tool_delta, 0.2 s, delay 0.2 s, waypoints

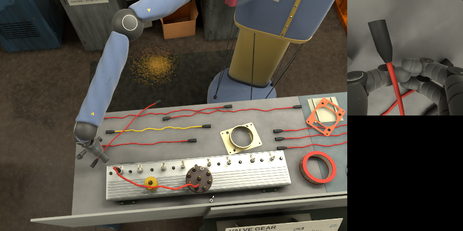R -400 1333 397, 2 100 0, -69 1 73, 0, tips 0 -3 155, 15 3 157, -15 2 158. Base. Camera 1350, -3 91 41, 100 3 0

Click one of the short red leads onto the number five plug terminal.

R499501503499500490500t500518487i500486491m500483489 B500500500
